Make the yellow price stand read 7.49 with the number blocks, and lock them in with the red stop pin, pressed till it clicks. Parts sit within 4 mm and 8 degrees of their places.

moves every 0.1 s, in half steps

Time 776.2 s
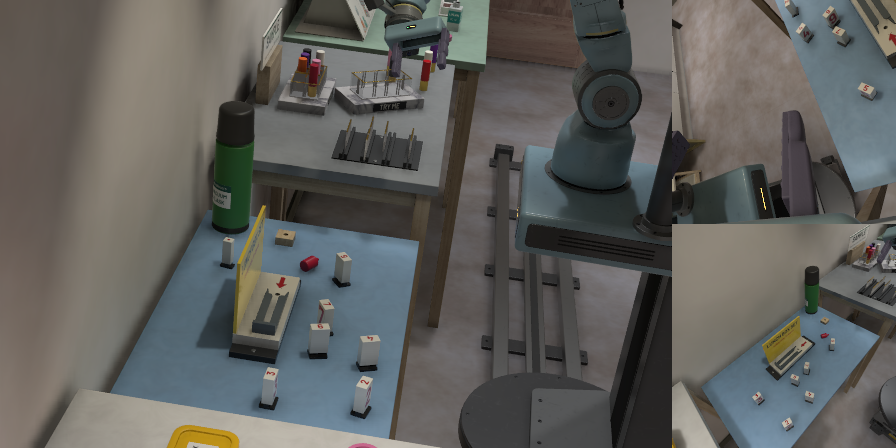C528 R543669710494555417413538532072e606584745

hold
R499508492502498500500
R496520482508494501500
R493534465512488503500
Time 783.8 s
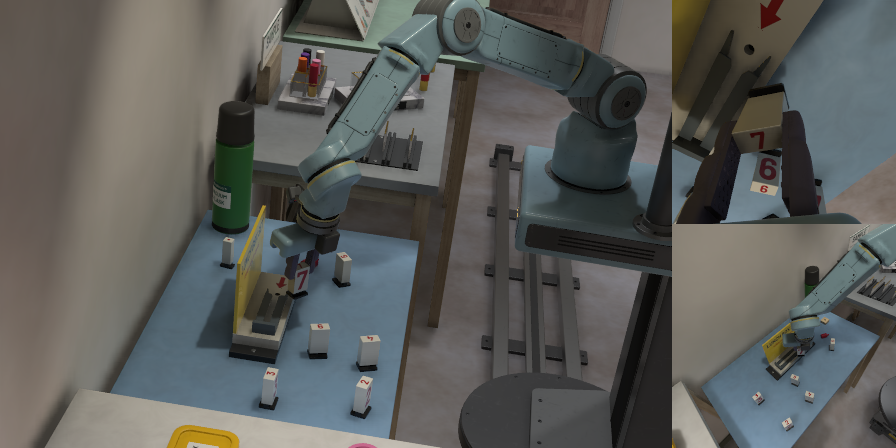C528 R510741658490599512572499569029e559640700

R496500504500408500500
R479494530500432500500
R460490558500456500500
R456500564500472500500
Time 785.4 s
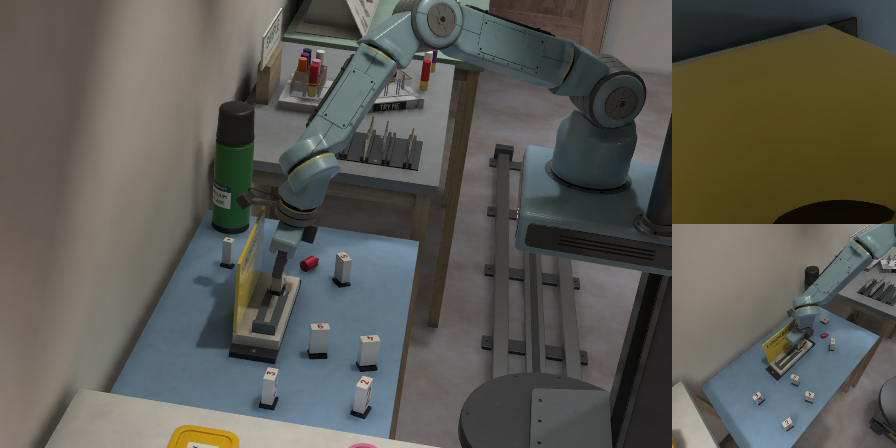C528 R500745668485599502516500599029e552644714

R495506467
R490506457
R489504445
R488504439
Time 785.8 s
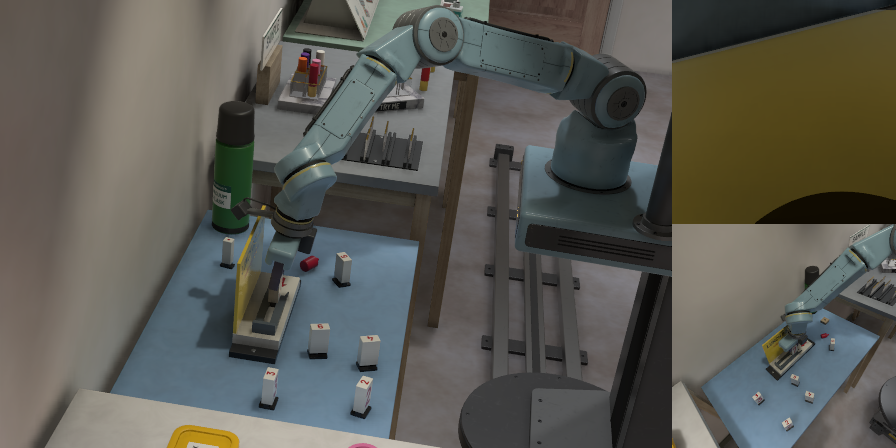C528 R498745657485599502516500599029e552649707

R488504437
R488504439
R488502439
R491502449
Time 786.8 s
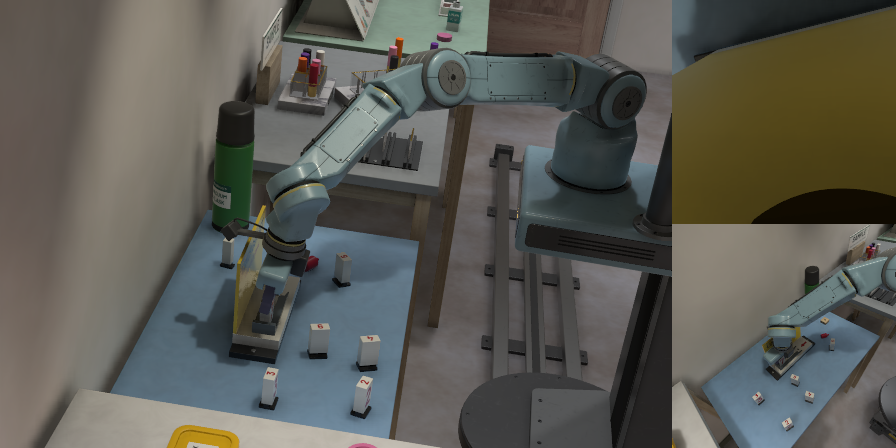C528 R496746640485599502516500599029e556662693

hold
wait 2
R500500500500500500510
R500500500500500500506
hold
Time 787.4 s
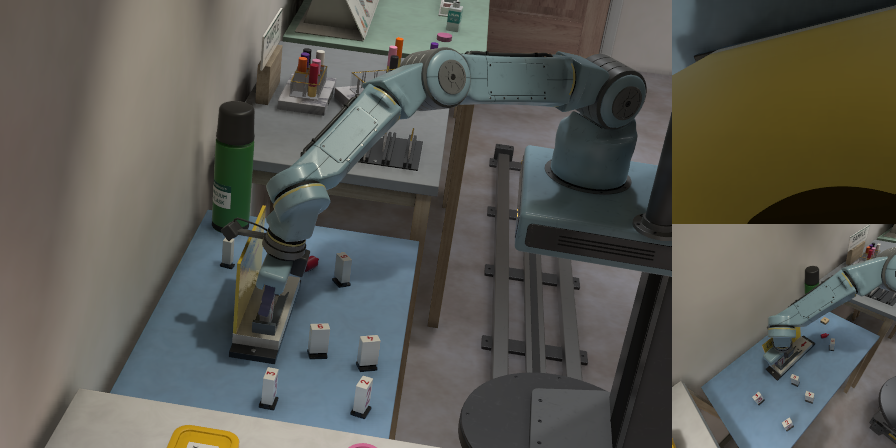C528 R496746640485599502516500599040e556662693

hold
hold
hold
R500498502
R500494504
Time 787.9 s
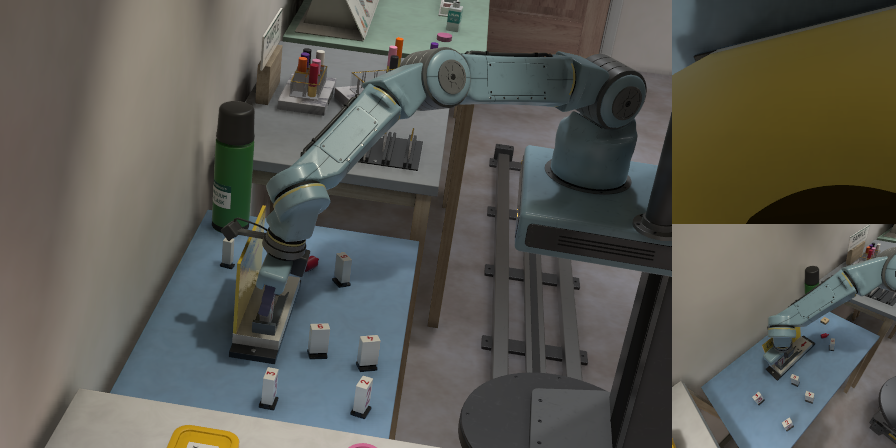C528 R496746640485599502516500599035e556662693

R502482504
R504470500500498500500
R506458501502492504500
R508454503501484508500
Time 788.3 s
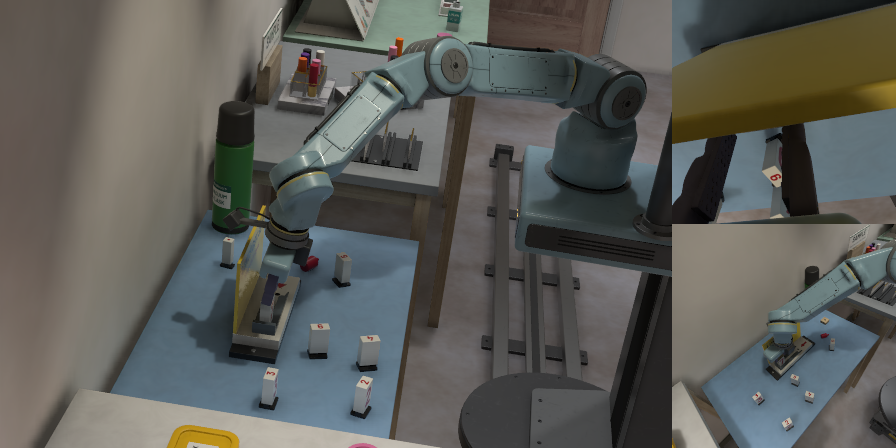C528 R496739641484599502513500599035e556656694

R508466503501476512500
R506482503500470516500
R504492502500466518500
R504492502498466518500
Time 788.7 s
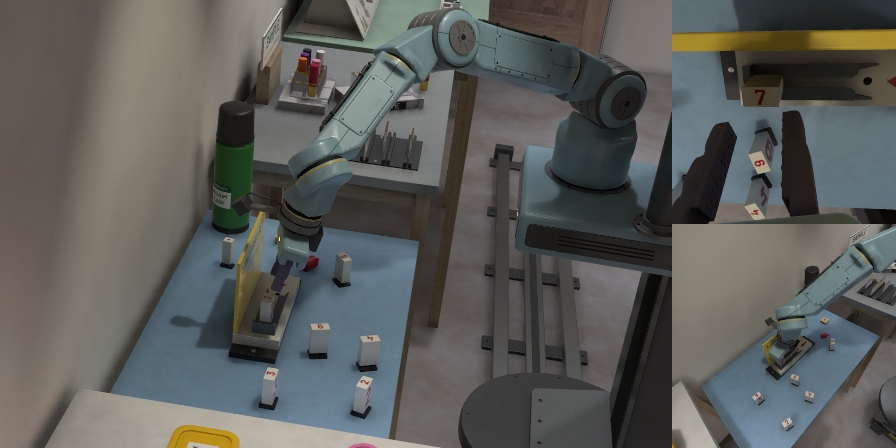C528 R498734642472596498491500600035e558645698

R504492502498466518500
R506492503496468518500
R506492503494468516500
R506492503494466516500
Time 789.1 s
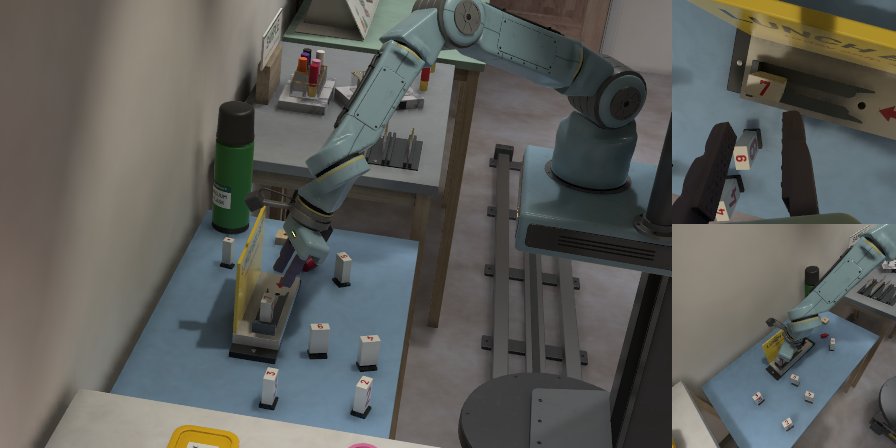C528 R499732642463592488470500595035e559638702

R506492503492466517500
R506492501492466517500
R506492501493466515500
R506494501491468513500
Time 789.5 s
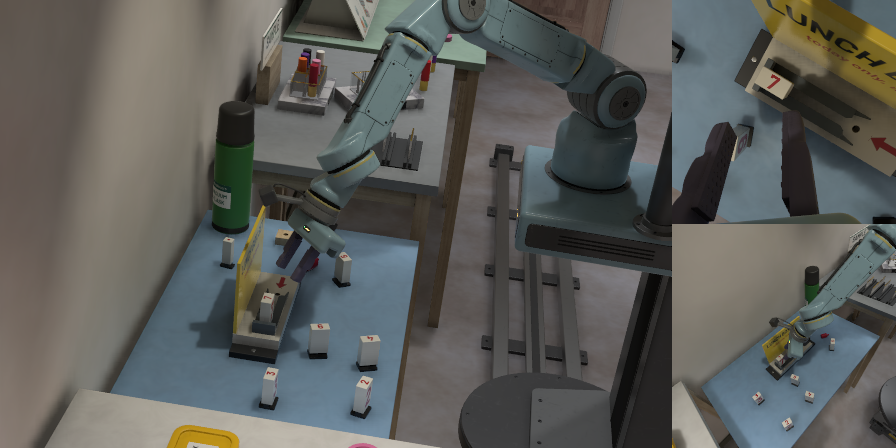C528 R500731642457586472446500584035e561632705

R506494501491474511500
R506498499493482505500e523484470
R506496497496486504500
R504494498493486505500
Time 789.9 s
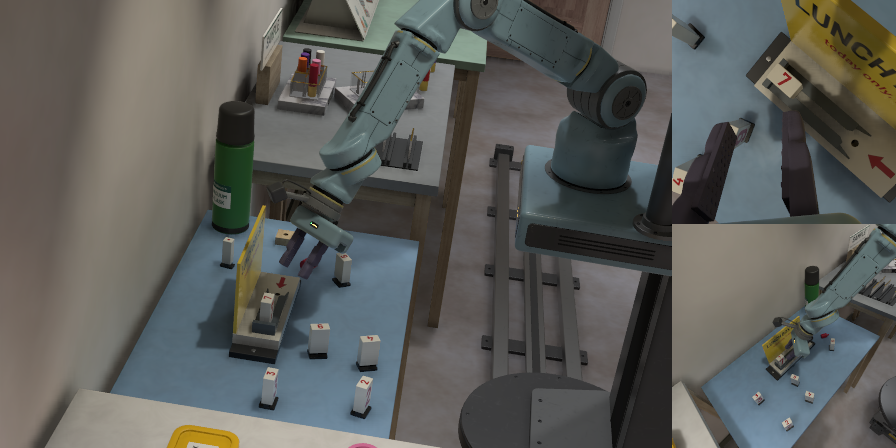C528 R501729642457580459431501572035e566628700

R506494501491480507500
R506492499489472511500
R506492501487468511500
R510492501487466511500
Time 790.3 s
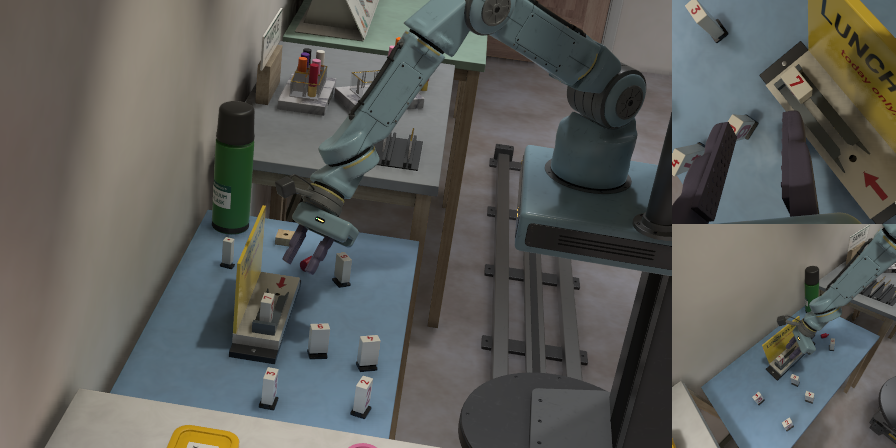C528 R503728642461573444418501558035e569627696

R512492503485466509500
R512492501483468508500
R510492501483466506500
R512492501483466506500
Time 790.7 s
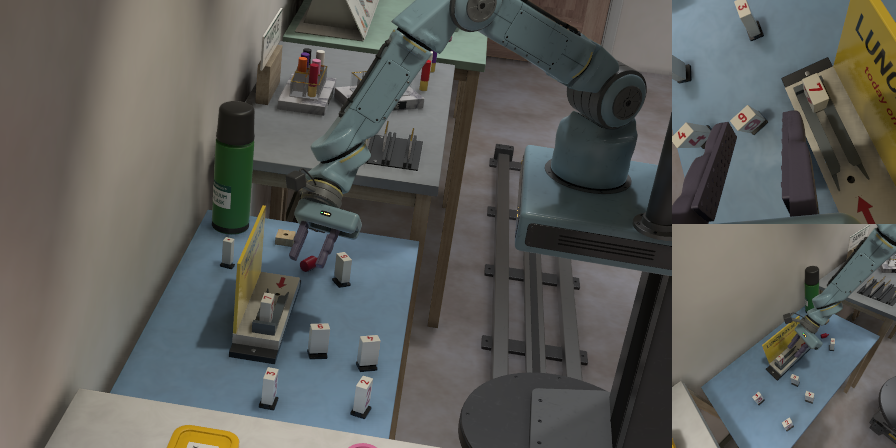C528 R505726643473563427406500535035e564628703

R513492507482468504500
R519488512480470504500
R520484526480486504500
R520482542484510504500
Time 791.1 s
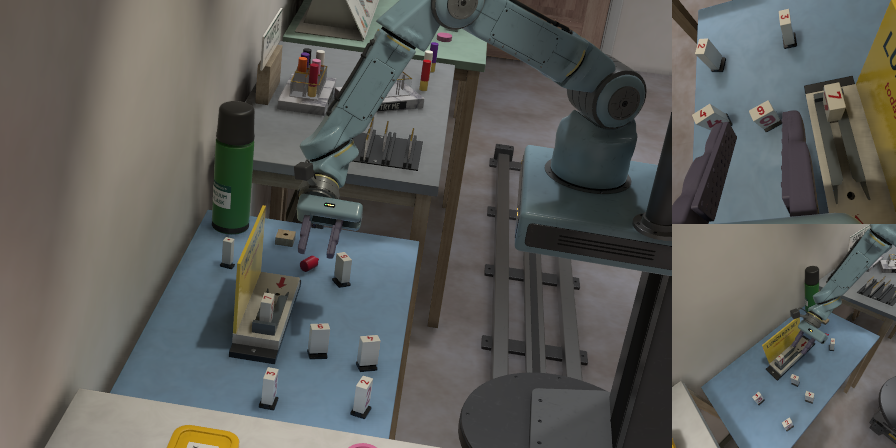C528 R509723646485551415401501517035e559630712

R518482548488528503500
R514484546492536501500
R508490545496538502500
R502496546498538502500
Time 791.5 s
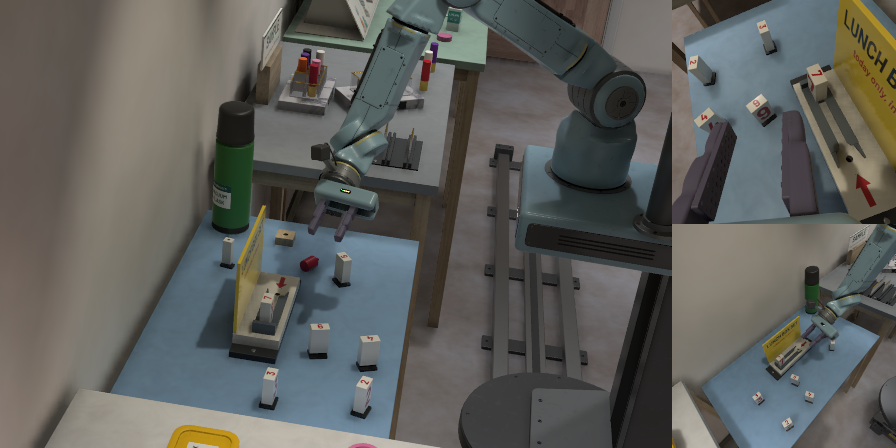C528 R512719655467545417407501537035e562623717

R495504552498538500500e517484486
R489512555500538498500e517492465
R480518558502538498500e513500465
R470524563502538498500e505510466
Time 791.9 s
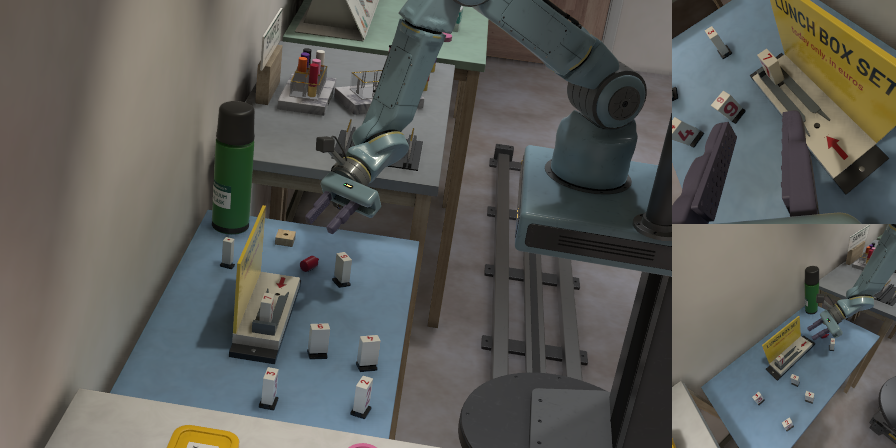C528 R510721667444545430422501562035e565621712

R463530567502538496500e499518470
R463532567505538494500
R463538571505538494500
R461538571503538494500
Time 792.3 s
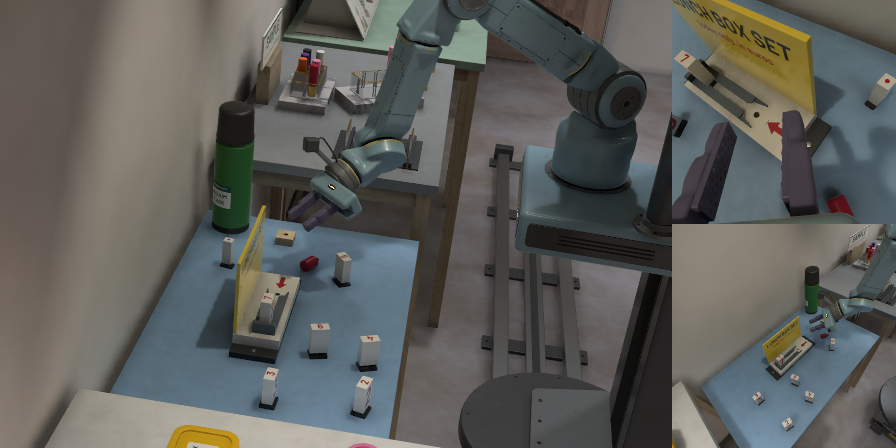C528 R501729684427549453446500584035e564625708

R457540570503538494500e490534475
R451540568503538494500e491538469
R442542557503534494500e482546480
R430544543502528496500e475552492
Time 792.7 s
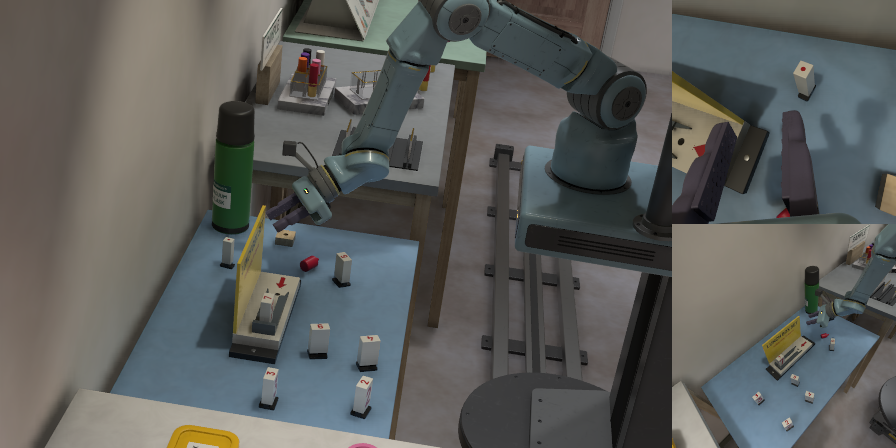C528 R491738698419554475471501596035e560634704

R431540524502518496500
R447528505
R468514497500502500500
R488506497
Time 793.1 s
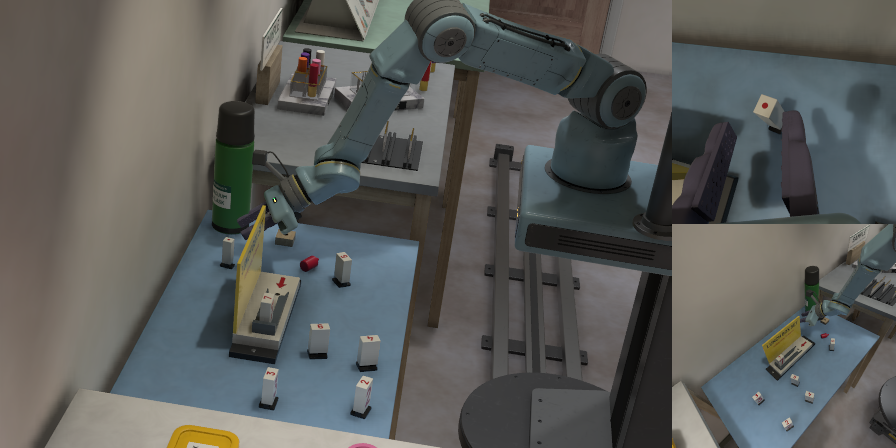C528 R479744701418555483479500598035e556642703

R498502498
hold
hold
R494514497
R486530495
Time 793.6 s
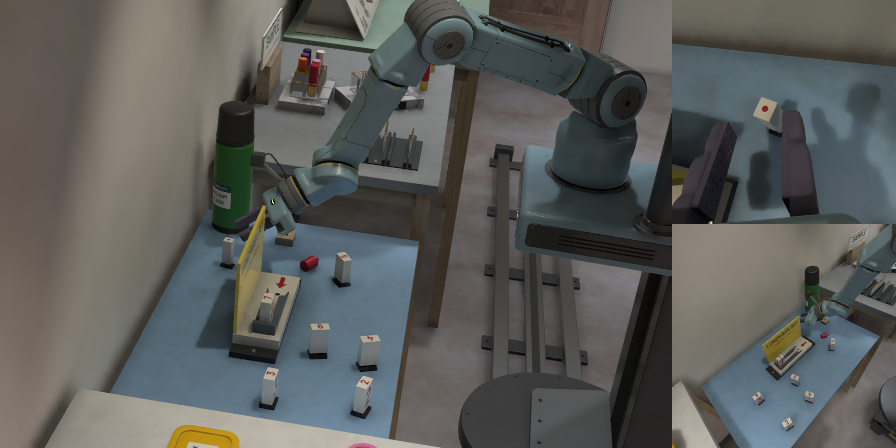C528 R478746701418555482479500598035e556644703

R483540492
R483540492500500500494
R487532493
R493520493
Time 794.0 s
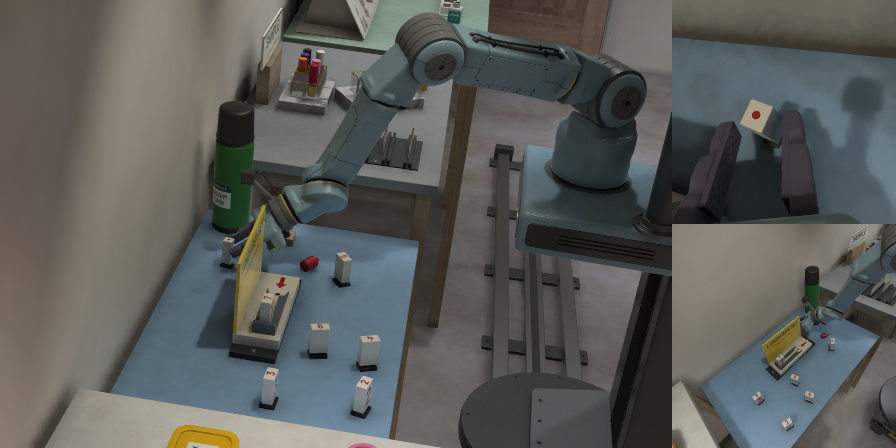C528 R475754699418555483479500598029e554653702

R498510496
hold
R500500500
hold
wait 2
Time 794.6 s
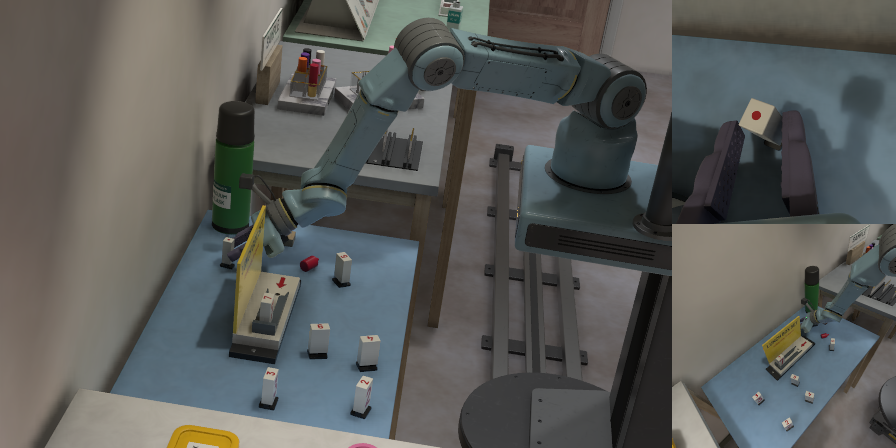C528 R474755698418555483479500598029e553654701

R500500500498500500481
hold
R500500502500500500500
R500500500
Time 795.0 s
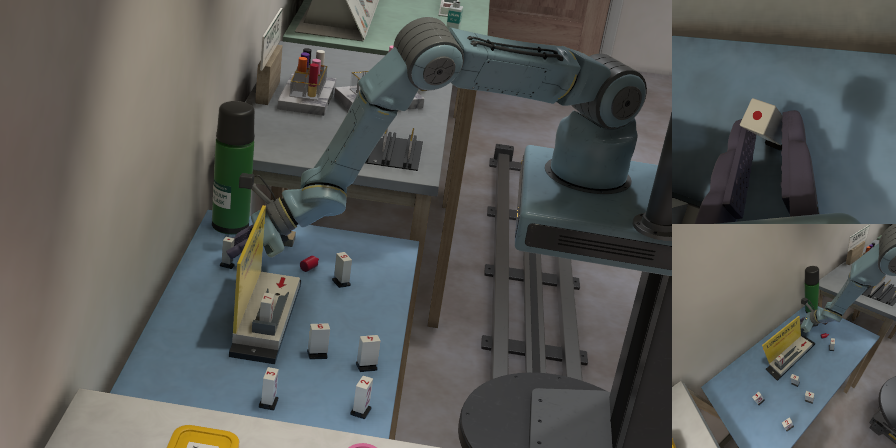C528 R474755699418555482479501598021e553654702

hold
hold
hold
hold
R512482503
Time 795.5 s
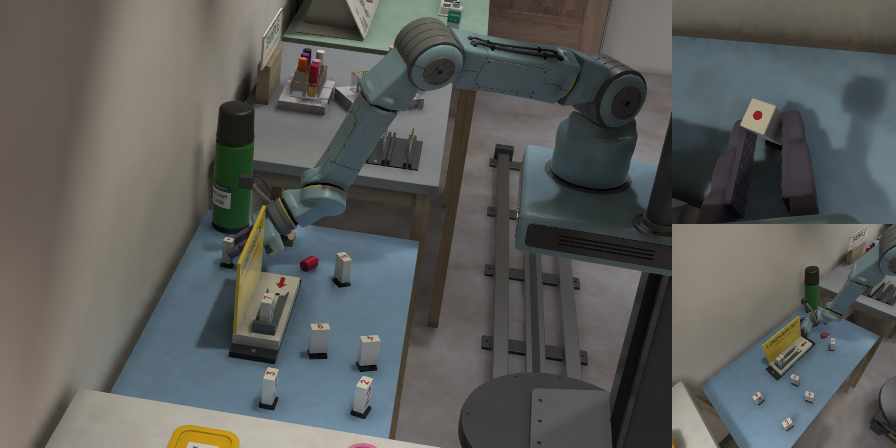C528 R474755699418555482479501598020e553654702

R528466505
R554460501500506496500e525442490
R577468495503512488500e537438473
R572472481504518482500e554448439
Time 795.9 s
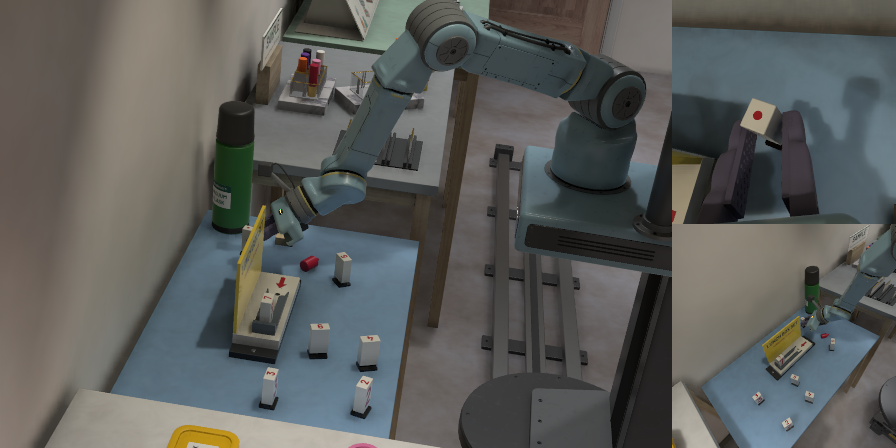C528 R485748699420558486483501599020e558643699

R554476465502524478500e566460420
R547482452502530478500e573476411
R547486448502532482500e582492399
R548490442499534488500e591512392
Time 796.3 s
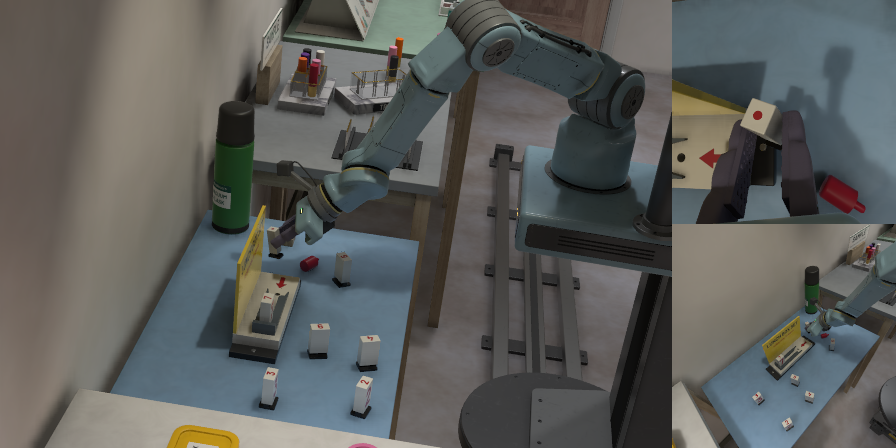C528 R497743690428570502503500600020e574637680

R548496440499536492500
R550500438500538496500
R550504438502538500500
R550508436502538502500
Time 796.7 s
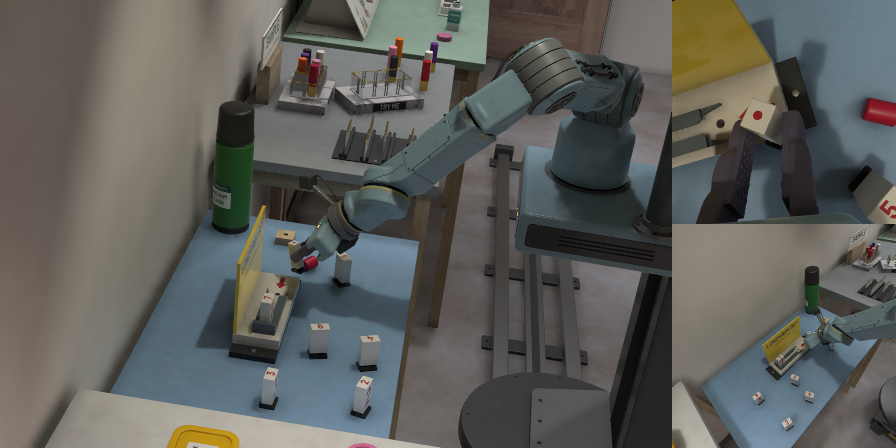C528 R507743678434572521531500595020e597647657

R548512436503536506500
R546516440507534513500
R543520446510532517500e602644458
R541528452512528519500e580642482
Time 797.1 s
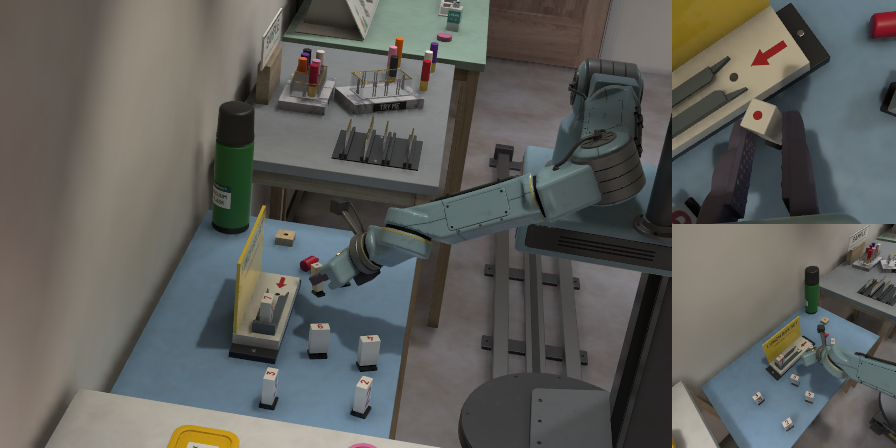C528 R517746665436565541554500584020e623677642

R534532459514526519500e558636500
R525532472511518513500e531596507
R513528487505510507500
R504516498
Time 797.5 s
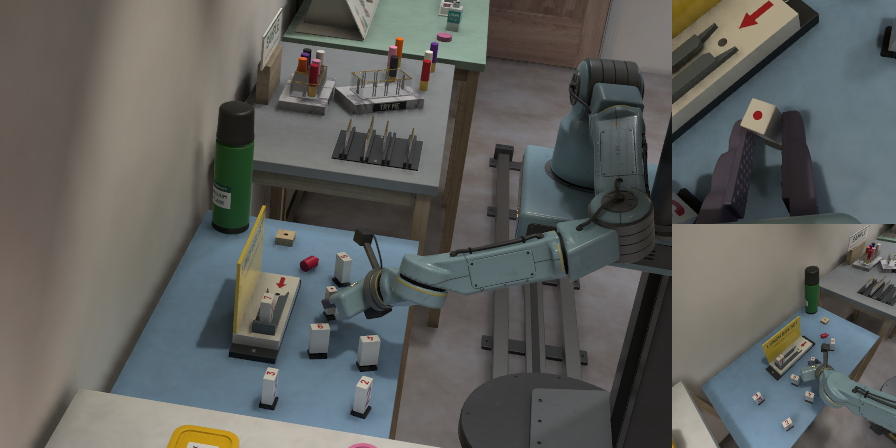C528 R522753659437555555565500576020e631698642

hold
hold
R500500500
hold
R500506500
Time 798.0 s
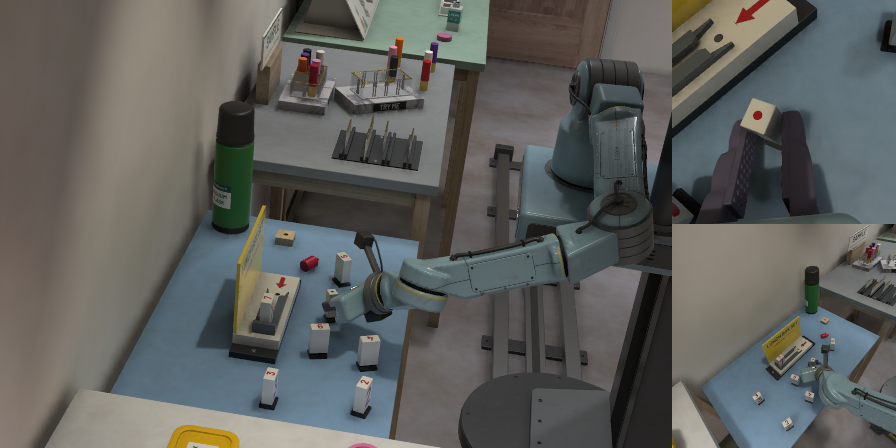C528 R523754659437555555566500576020e631698642

R500510500502500500500
R500512498
R500510498
hold
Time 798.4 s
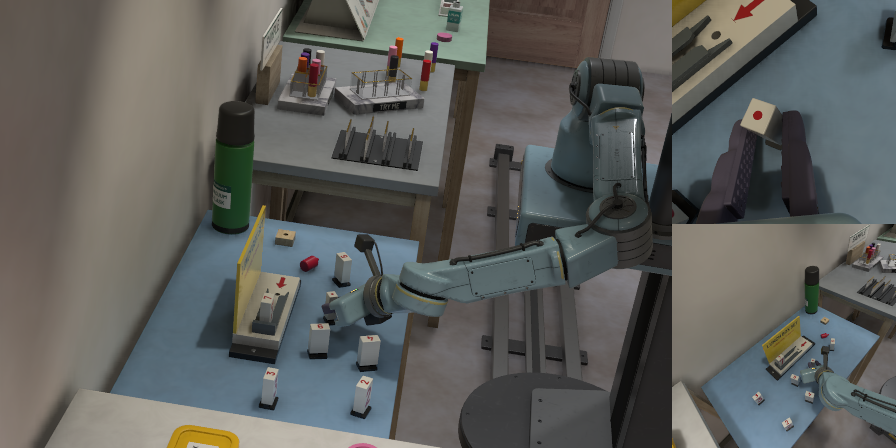C528 R523755659436554555566500575020e631700643

hold
R500502500500500500500
hold
hold
hold
R500500500
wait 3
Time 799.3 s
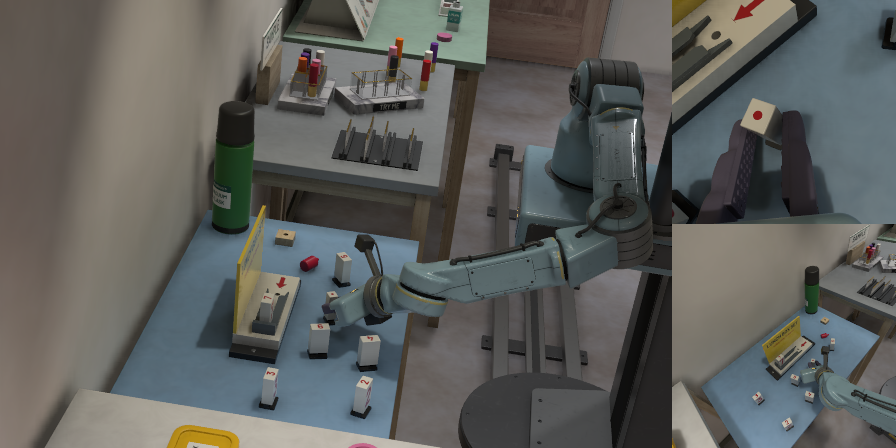C528 R523755659436554555566500575020e631700643

R500500500500500500510
hold
hold
hold
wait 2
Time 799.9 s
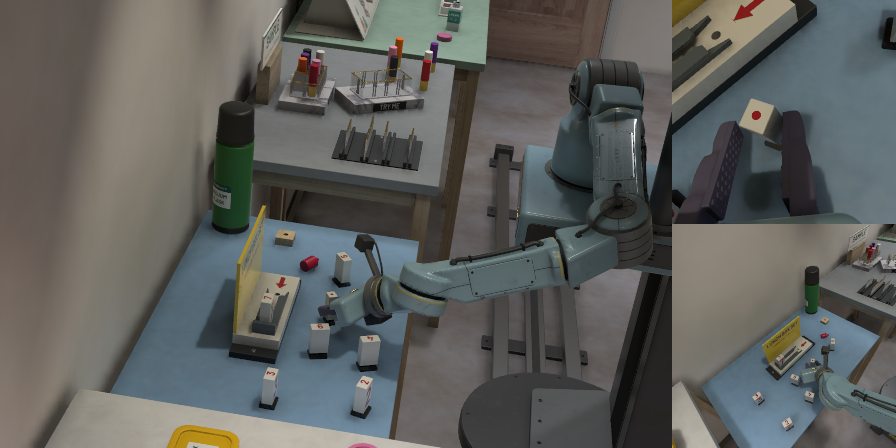C528 R523755659436554555566500575030e631700643

hold
hold
R504504500
R508506501500500498500
R515496493
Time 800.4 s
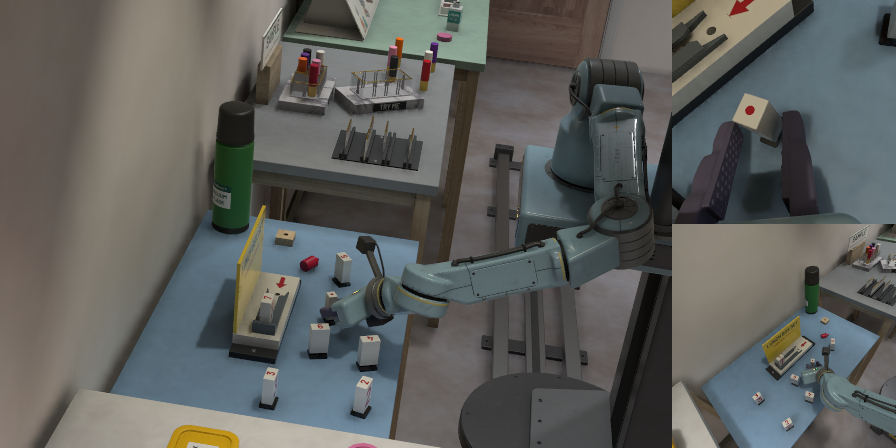C528 R524755659437554555566500575030e632700643

R519478486500498498500
R522456480500494500500
R520444480498490500500
R507458487498478500500e527454491
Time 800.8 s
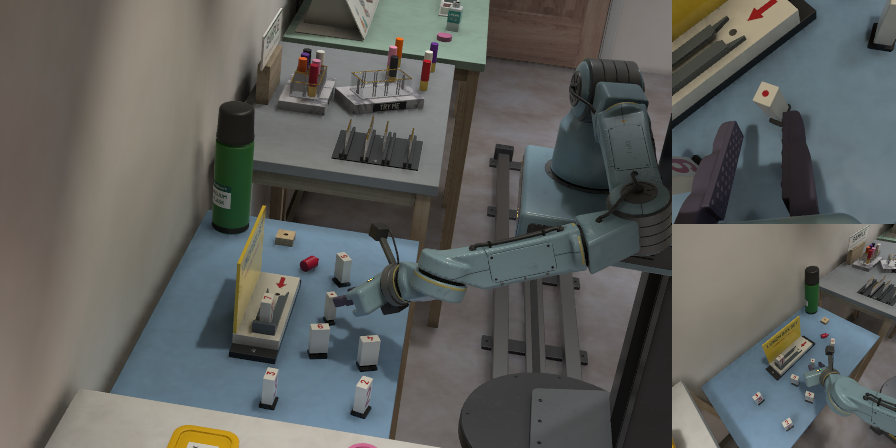C528 R528747655435555552562500578030e637692641

R494482495500466500500e521458494
R488496501500462500500e508458497
R486498501498462498500
R488500501498460498500
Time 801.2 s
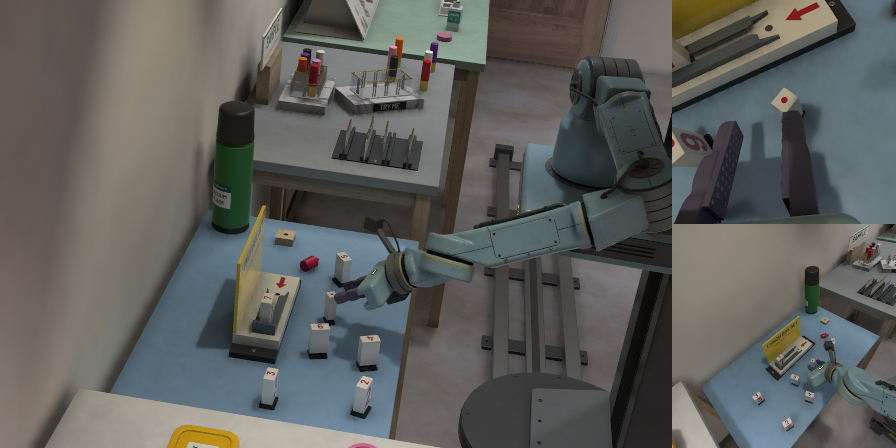C528 R526745655423556530536500593030e639681640

R488500501500460500500
R488498499500462502500
R488498499498462500500
R488498499498460500500
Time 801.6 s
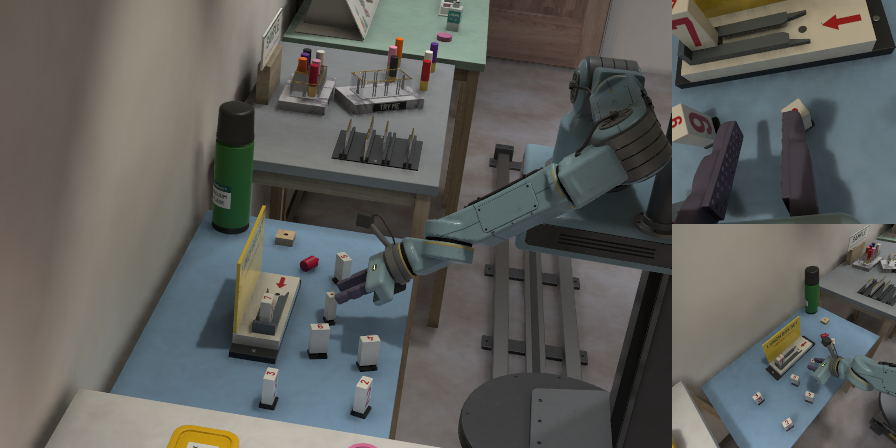C528 R523744655417556506507500600030e627663642

R490498499498460500500
R490498499500460500500
R490498499500462500500
R492500499498462500500
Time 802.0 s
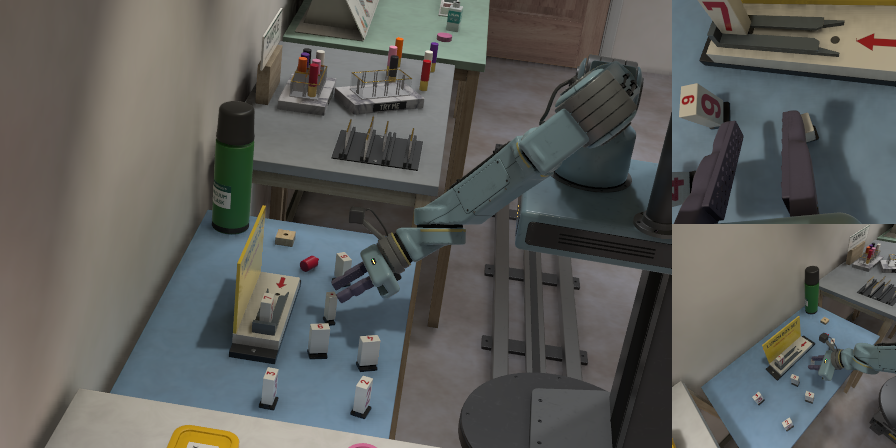C528 R522744654419556481478501597030e612651648

R492500499498462500500
R492498501500460500500
R492500501500460500500e436482538
R492500503500462500500e438486540
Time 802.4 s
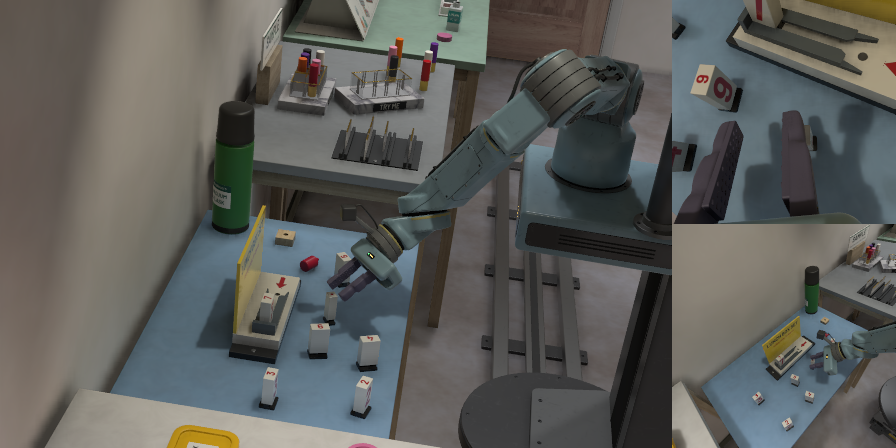C528 R520744654429556458450501587030e599647655

R492498503500462500500e444492537
R494498501500460498500
R494500501500460498500
R494500503500462500500
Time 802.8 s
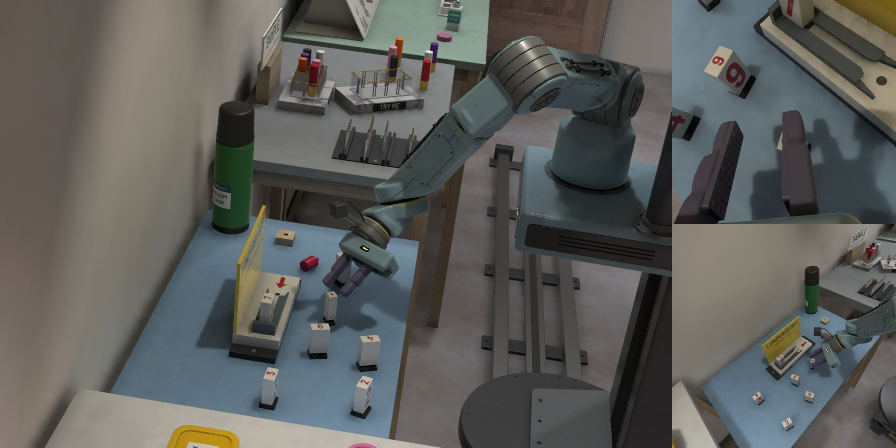C528 R519744654444556439427502568030e588646663

R496500504500462500500
R496500504500462500500
R496500504500462500500
R496500504500460500500
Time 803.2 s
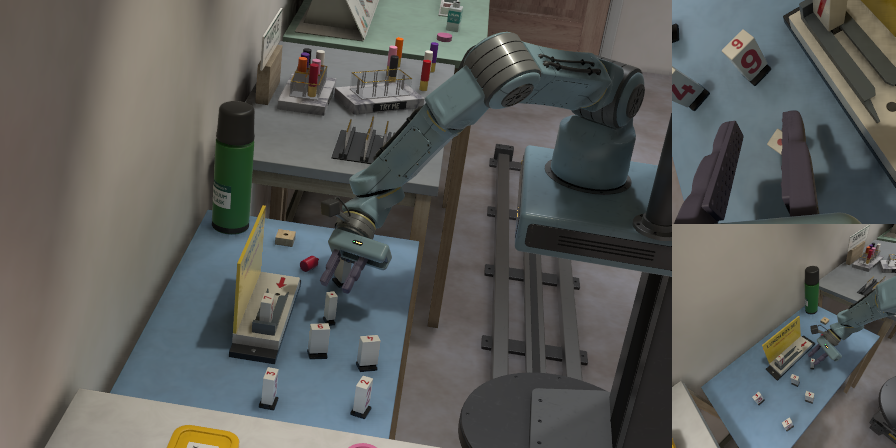C528 R519744655461556427412502548030e579647670

R496500504500460500500
R495498506500462500500
R497498506500462500500
R497500506500462500500
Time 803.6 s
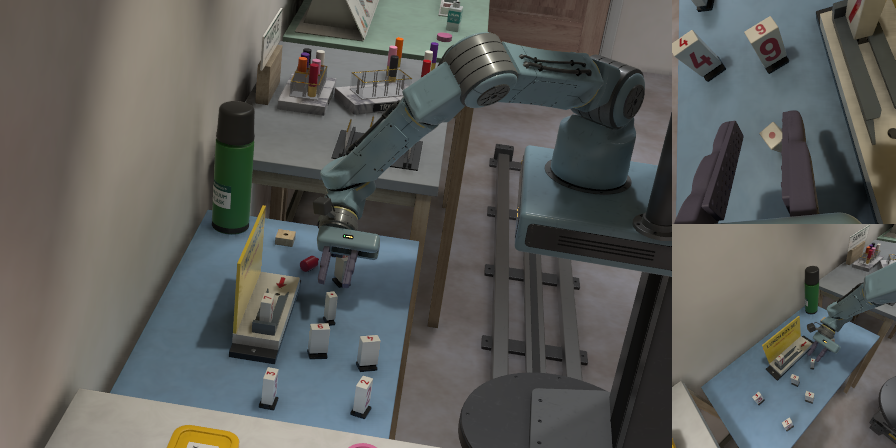C528 R518743656485556419402502520030e571650676

R497500506500462500500
R497498506500462500500
R495500506502462500500e476526518
R495502506502462500500
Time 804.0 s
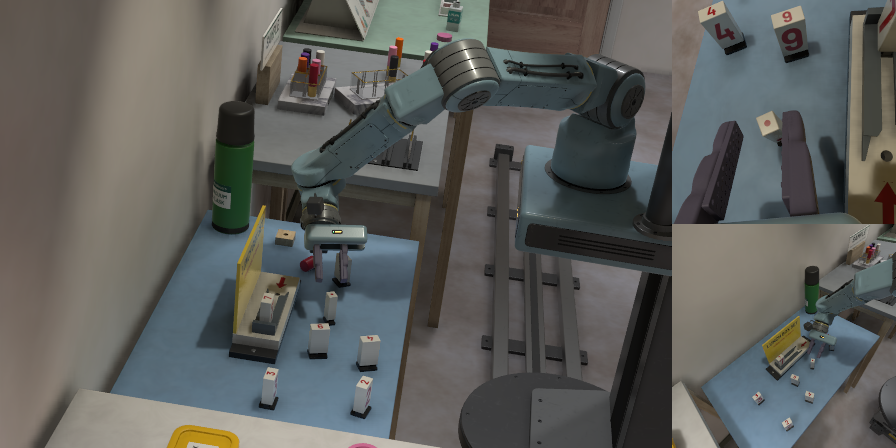C528 R517743657512556418401502487030e566654681

R497506506500462500500
R499512506500472500500
R500516504500480500500
R500512502
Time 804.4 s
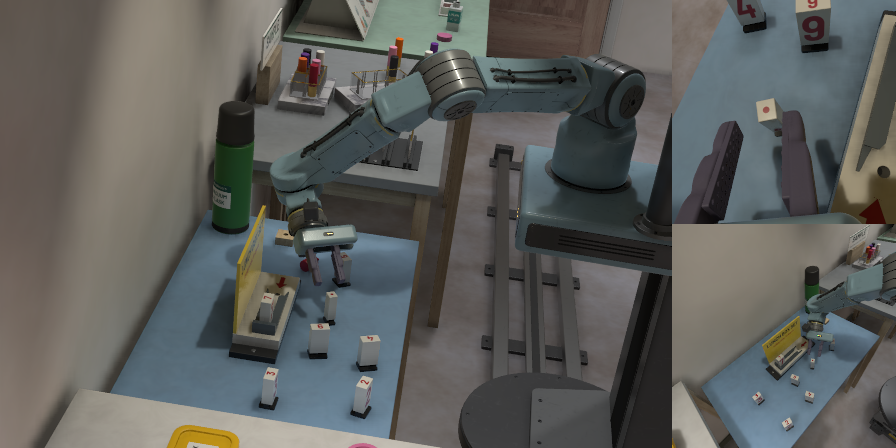C528 R517746658528556422406502467030e561661684

hold
hold
hold
R507510489500500502500
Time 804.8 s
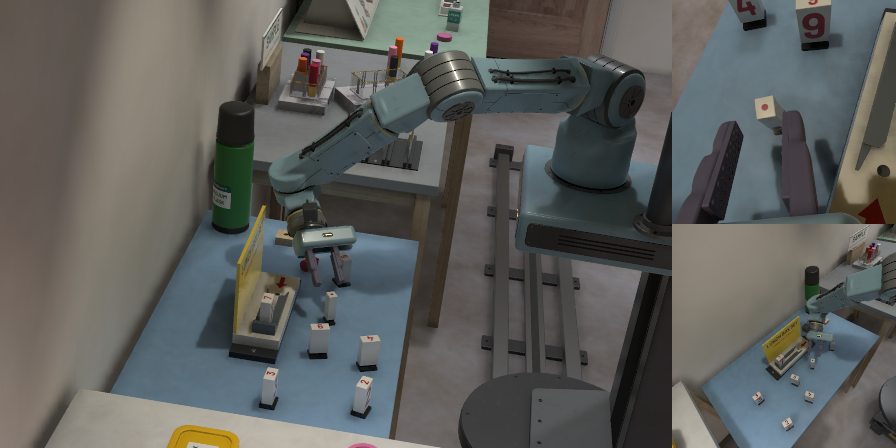C528 R517746658528556422405502468030e561661685

R514522477500498502500
R514532477500498502500
R509534485500500502493
R507526491
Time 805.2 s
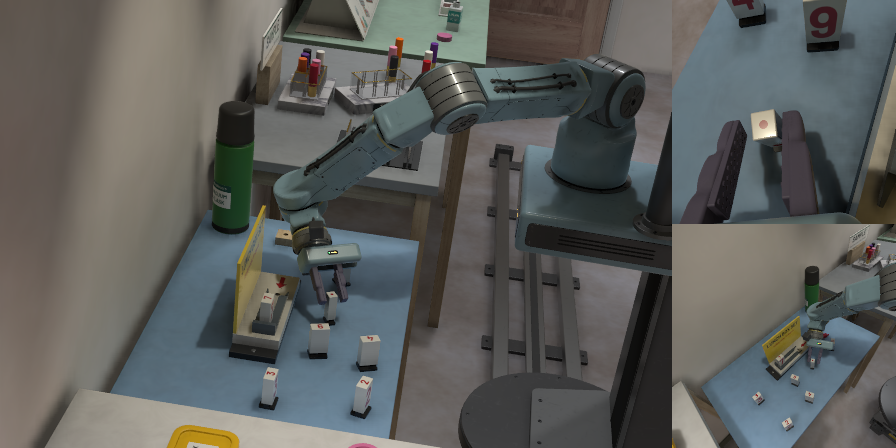C528 R520753654528556422406500467024e562665682

R507516495
R504506498
hold
R500500500
hold
R500500500500500500484
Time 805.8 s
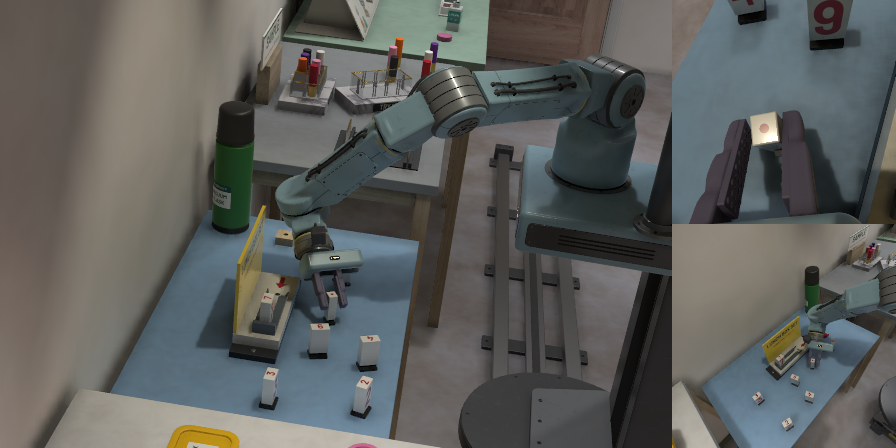C528 R521754653527556422406500467023e563667681

hold
hold
hold
hold
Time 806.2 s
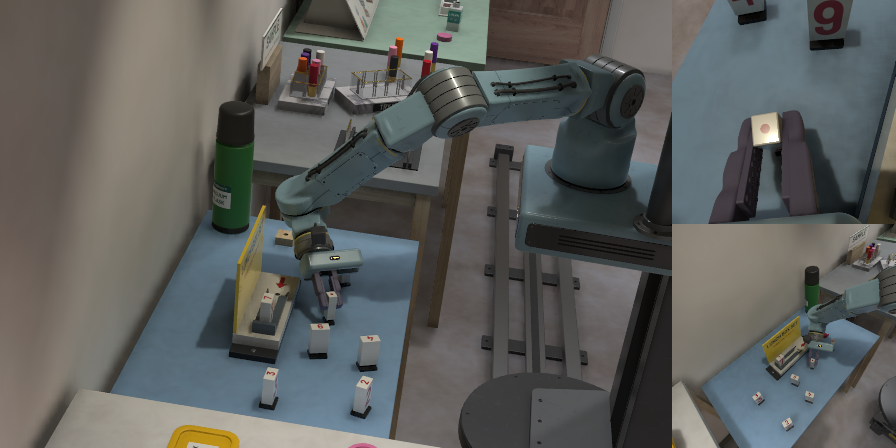C528 R521754653527556422406500467015e563667681

hold
hold
hold
R498486500500504500500
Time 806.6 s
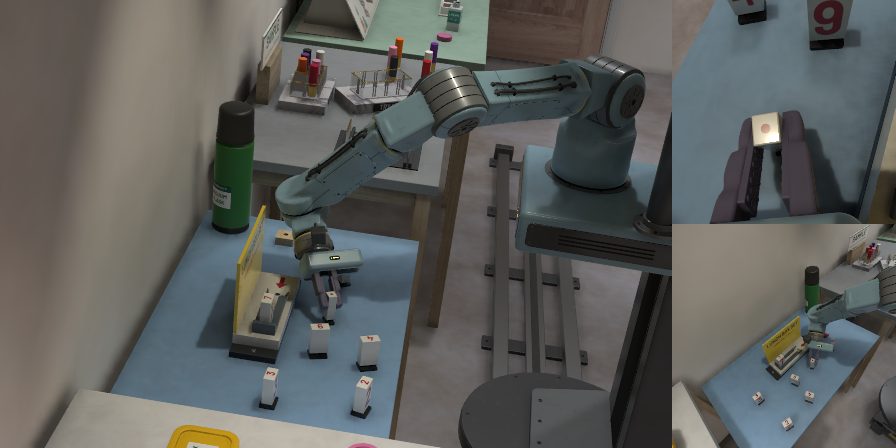C528 R521754653527556422406500467014e563667681

R496474502500512500500
R490474503500522500500
R485480505500532500500e513474489
R483486506498538500500e515476487
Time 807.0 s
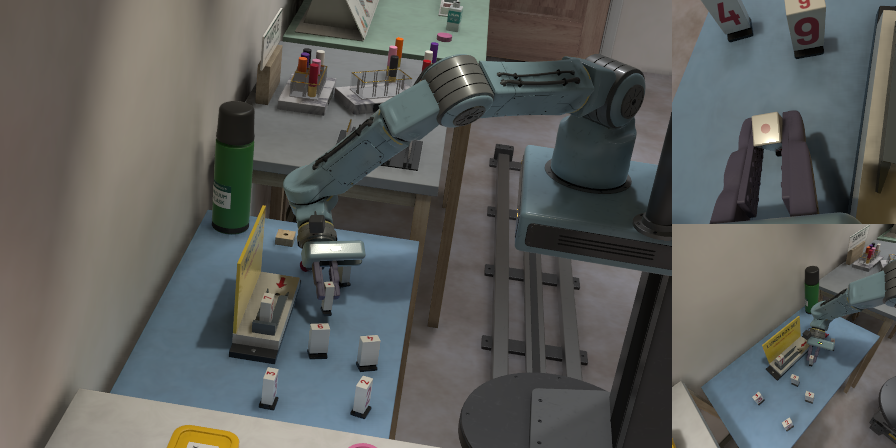C528 R519750654518556419402500479014e565660680

R485490505498538500500
R483492506500538500500
R483492506500538500500
R485492507500538500500
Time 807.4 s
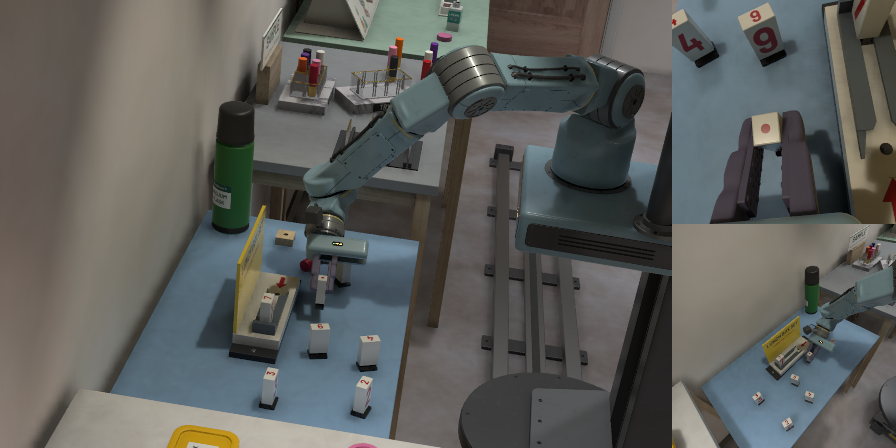C528 R515747655494556418400500508014e568655677

R485494507500538498500
R483492506500536500500
R483492508500536500500
R485494509500538500500
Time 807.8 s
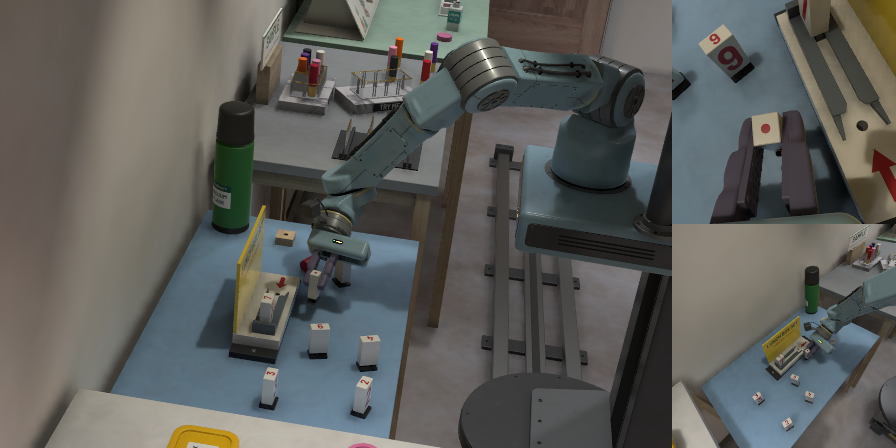C528 R511746657469556424408501539014e572651674

R485492509500538500500
R485492509500538500500e529492475
R485492511500538500500
R487494509500538500500
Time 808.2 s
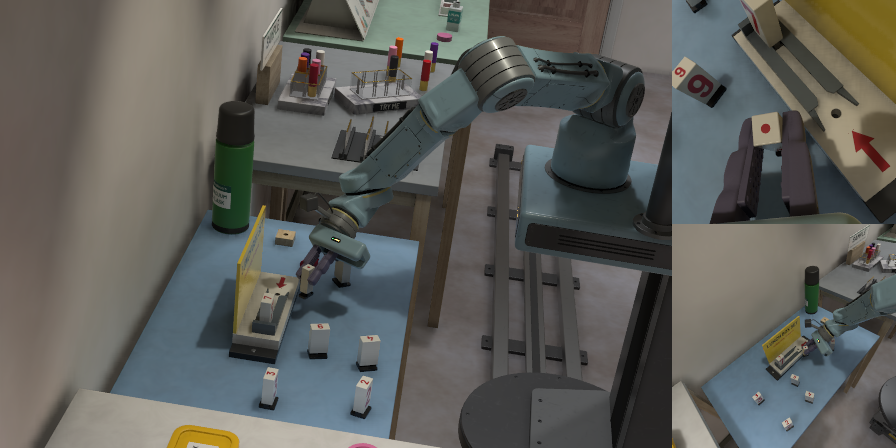C528 R508744659450557434421501561014e578649670

R487494509500536500500
R487492511500536500500
R485492511500538500500
R487492511500538500500
